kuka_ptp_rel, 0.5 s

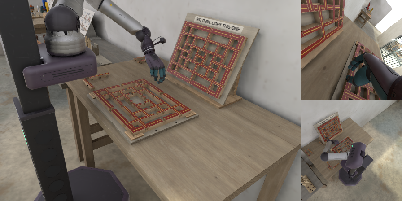R joints -56 75 -58 106 35 39 83, 479 -35 886, 1 -3 -100, -4 -100 3, 20, tips 15 29 125, 24 64 126, 7 64 126, -10 40 66, -21 39 59. Torso joints 782. Base. Camera -170 -872 1377, 51 70 -50, 82 -57 3

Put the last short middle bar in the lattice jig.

PTP_REL {A1 0.04, A2 0.08, A3 0.00, A4 -0.14, A5 -0.02, A6 0.09, A7 0.04}
GRIP(20.1)
SET_base({forward 18.1, left 11.8, turn_left 0.01})
